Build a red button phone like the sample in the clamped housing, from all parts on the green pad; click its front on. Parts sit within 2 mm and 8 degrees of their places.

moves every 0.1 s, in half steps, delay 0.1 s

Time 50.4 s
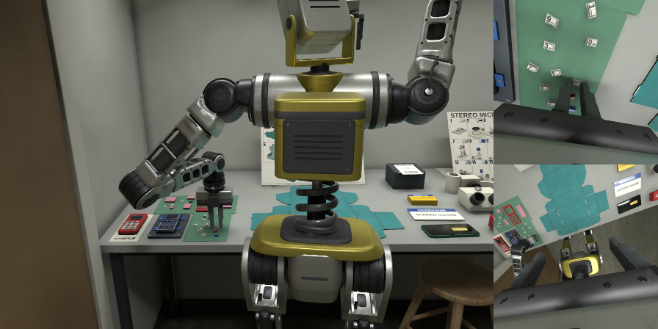C518 R565510542500600500599500484110e618472496 L472645533500600500600500498013e433586472

L500500500500500500497
hold
L500500500500500500497
hold
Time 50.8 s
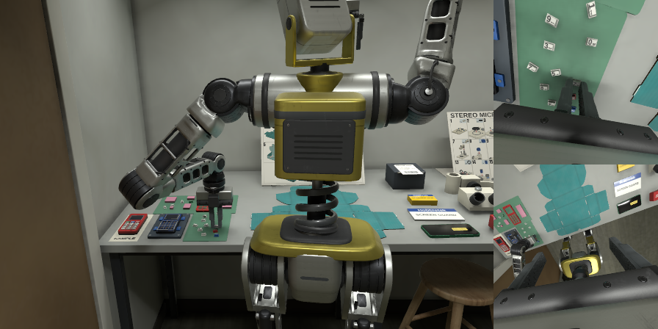C518 R565510542500600500599500484110e618472496 L472645532500600500600500498012e433586472

L500492500
L500480500500500500507
L490466500498500502500
L473454500493500505500
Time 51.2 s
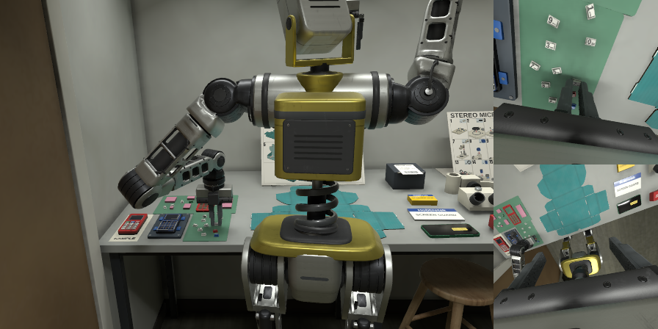C518 R565510541500600500599500484110e618472496 L471640532499600500600501498012e432585472

L451460501488502508500
L428476503486502509500
L414490501483500511500
L409498503485500511500
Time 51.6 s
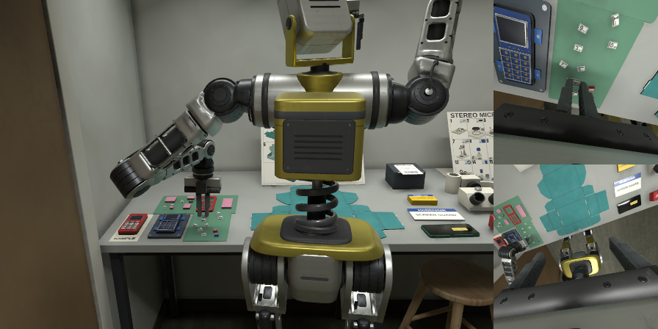C518 R565510542500600500599500484110e618472496 L459635533494599491600506497012e428580474

L409502503485500511500
L409506503485500513500
L421506503485500511500
L442506502488500510500
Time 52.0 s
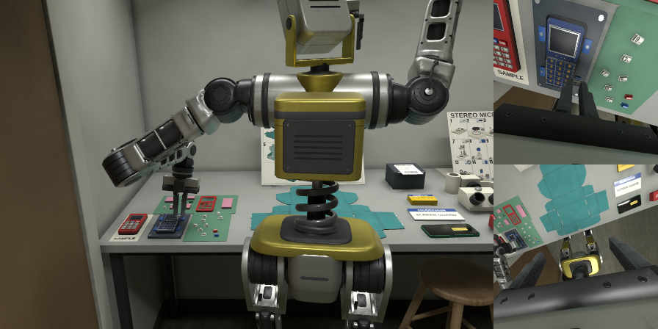C518 R565510541500600500599500484110e618472496 L438635533485597478599514496012e422573477

L463508500492500508500
L482512500
L492512500
hold
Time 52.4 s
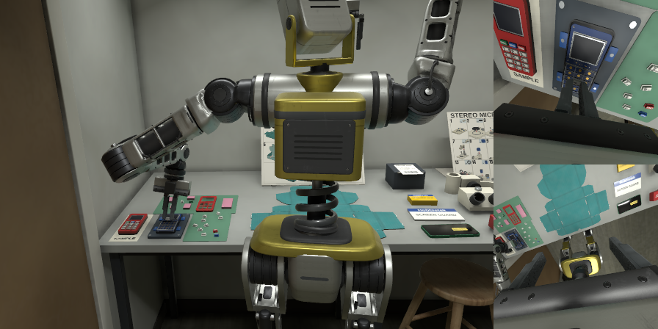C518 R565510541500600500599500484110e618472496 L433637533482595475598517495012e422572479

hold
hold
L500506500
L500512500
L500512500500502500500
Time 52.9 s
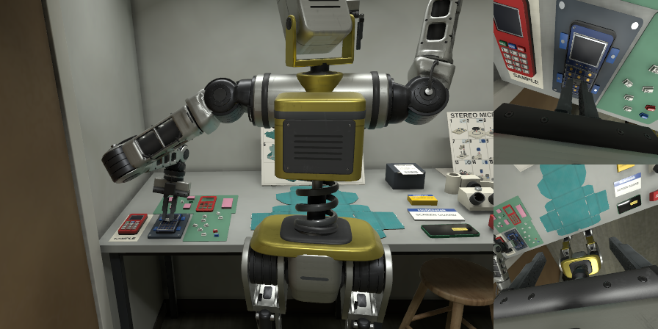C518 R565510541500600500599500484110e618472496 L432638533482595475598517495012e422572479

L500508502
L503504503
L505502503
L504502501505500495500
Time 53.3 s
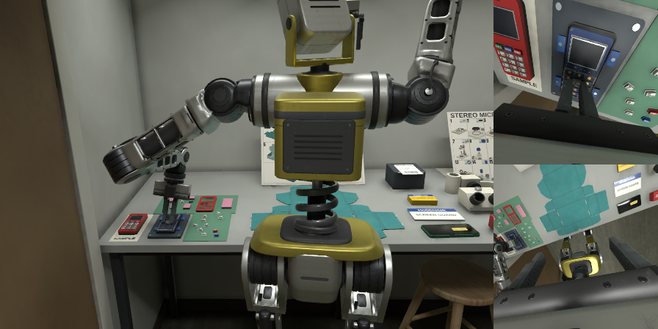C518 R565510541500600500599500484110e618472496 L432640534482595475598518494012e422573480

L500502500512500490500
L500502500520500486500
L500502500522500484500
L498504498520500486500
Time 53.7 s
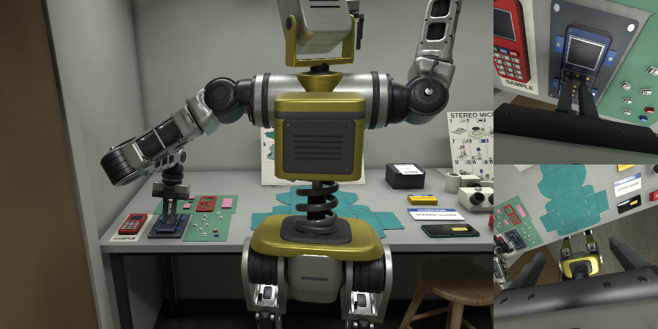C518 R565510541500600500599500484110e618472496 L433641534488598483599511495012e423572474

L498504498517500487500
L498502498510500492500
hold
hold
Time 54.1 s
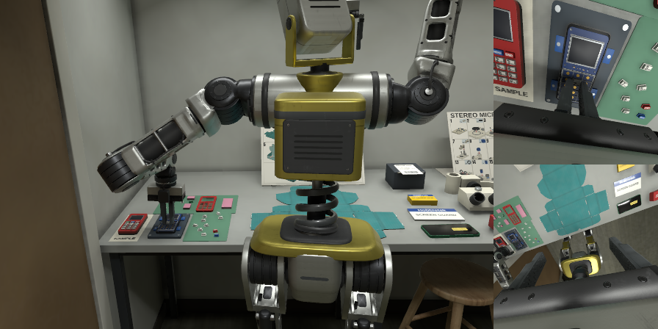C518 R565510541500600500599500484110e618472496 L433641533497600496600503496012e424573465

L500500500500500500510
L500500500500500500508
hold
hold
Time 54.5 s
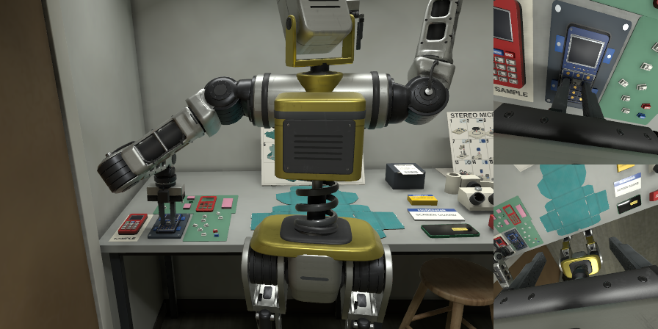C518 R565510541500600500599500484110e618472496 L433641533497600496600503496020e424573465

L500498500
L500486500
L502476500
L518474494
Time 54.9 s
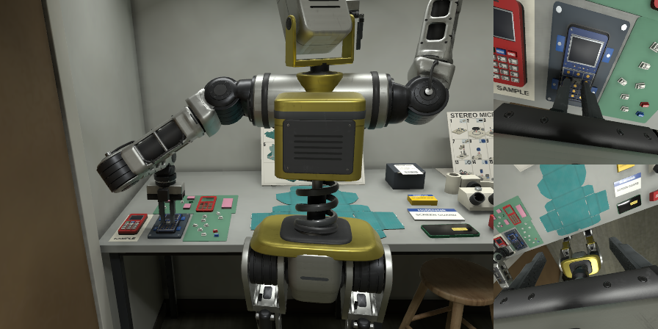C518 R565510541500600500599500484110e618472496 L433638533497600496600503496020e424572465

L538476488502500498500
L562484479502502498500
L582490473502502498500
L592496471502502498500
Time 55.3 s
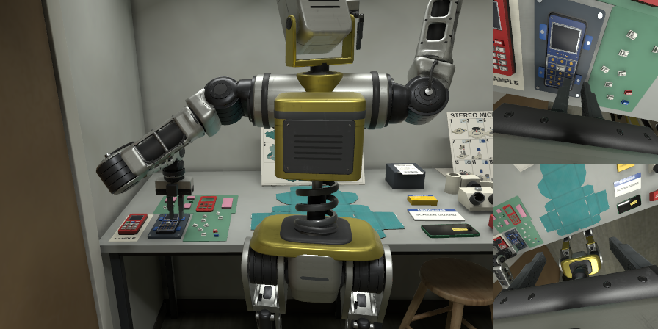C518 R565510541500600500599500484110e618472496 L445635529498600498600502495020e426573462

L593500469502502498500
L593504469503502497500
L590508471
L571516477500502498500
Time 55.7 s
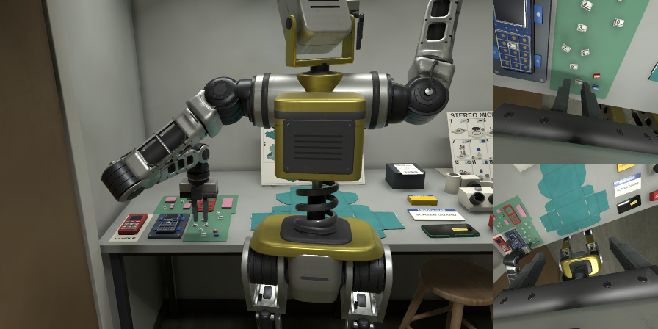C518 R565510541500600500599500484110e618472496 L463635523499600499600501494020e428576461

L548524486502504498500
L528526492
L513520495
L505512497
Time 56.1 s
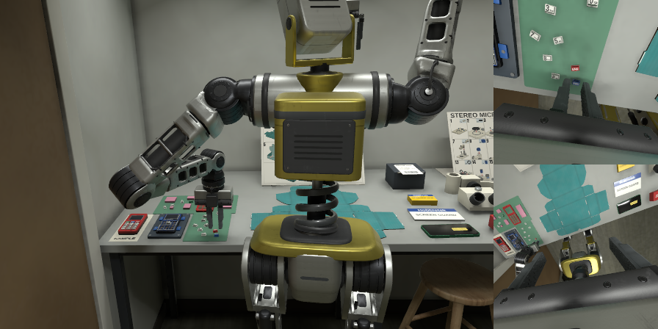C518 R565510541500600500599500484110e618472496 L473640520499600500600501492020e432581461

L500504500
hold
hold
L500516500
